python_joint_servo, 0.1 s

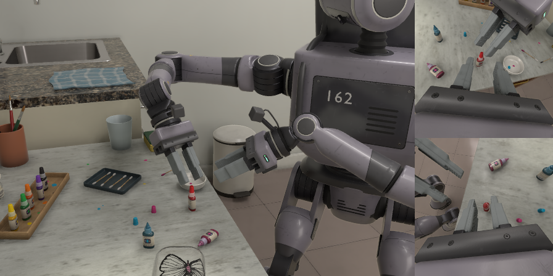R joints 70 88 -70 116 -64 61 -44, 397 -311 83, 26 58 -77, 91 -42 -1, 28. L joints 62 -8 -74 98 -146 58 31, 370 -245 101, 33 -80 -50, -92 -38 0, 40. Torso joints 224. Camera 1160 111 539, -83 -41 -38, -45 90 0
right.servo_j([1.228, 1.538, -1.218, 2.027, -1.117, 1.059, -0.763])
right.gripper.move(0.028)
left.servo_j([1.076, -0.133, -1.289, 1.702, -2.554, 1.017, 0.546])
left.gripper.move(0.040)
torso.move(0.224)

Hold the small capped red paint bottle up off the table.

right.servo_j([1.210, 1.509, -1.229, 2.020, -1.133, 1.041, -0.775])
